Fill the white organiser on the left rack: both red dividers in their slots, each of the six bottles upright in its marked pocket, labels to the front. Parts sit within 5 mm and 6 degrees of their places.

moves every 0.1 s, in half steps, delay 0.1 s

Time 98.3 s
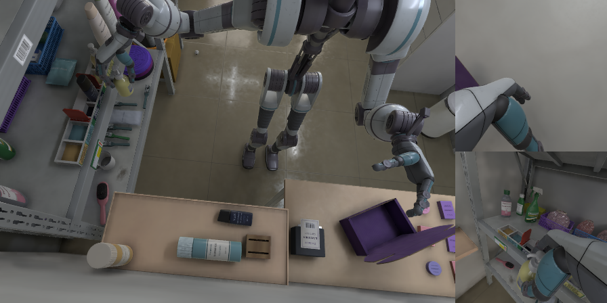C568 R414703400507595471403500477046t522523653i530590654m505590654e472731496 L623666292419485444444496583119t521513652i530370654m506370654e684766406

R423490578506516499500e502450557
R410502563504514501500e498466532
R406516540504510501500e493488507
R411528523504508503500e490494496
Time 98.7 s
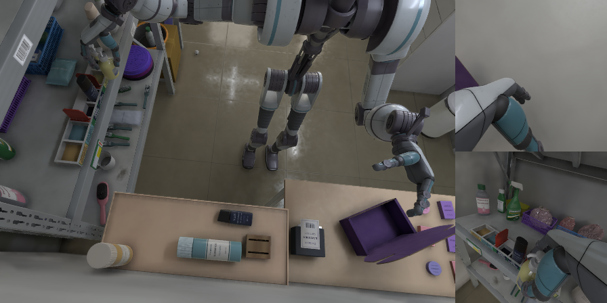C568 R398701415505596473401501487046t521523653i530590654m505590654e472721507 L623666292419485444444496582119t521513652i530370654m506370654e684766406

R425532509e491498492
R440528504e493500493
R457520503
R471516503
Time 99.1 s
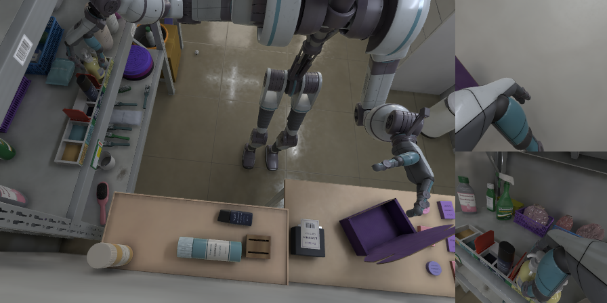C568 R383707418504597475401501490046t522523653i530590654m505590655e470720507 L622666292419485444444496582119t521513652i530370654m506370654e684766406

R486510500
hold
R500500498500502500500
hold
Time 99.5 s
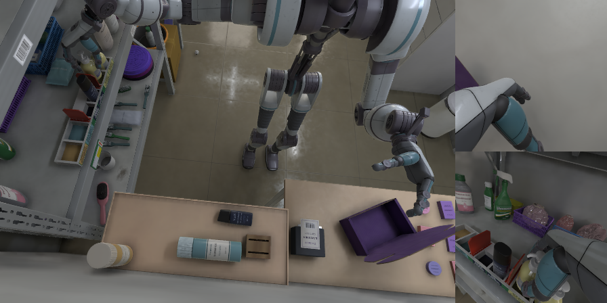C568 R381709418503597475401500490046t522523653i530590654m505590655e469720506 L622666292419485444443496582119t521513652i530370654m506370654e684766406

hold
hold
hold
hold
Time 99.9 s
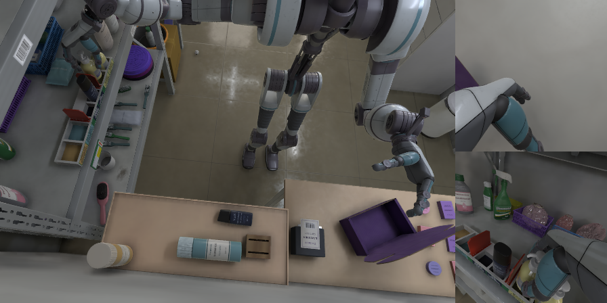C568 R381709418503597475400501491046t522523653i530590654m505590655e469720506 L622666292419485444444496582119t521513652i530370654m506370654e684766406

R500496500
hold
R500496500
hold
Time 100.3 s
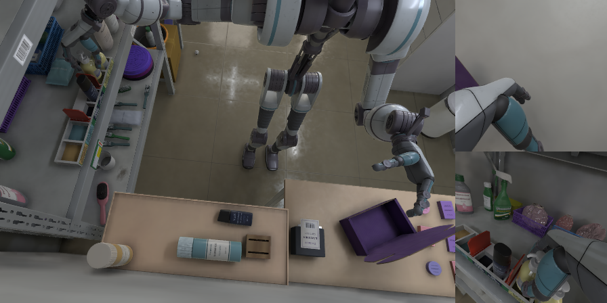C568 R381709418503597475400501491046t522523653i530590654m505590655e469720506 L622666292419485444443496582119t521513652i530370654m506370654e684766406

hold
R502500500502500500500
R502506502
R500510502504500499500
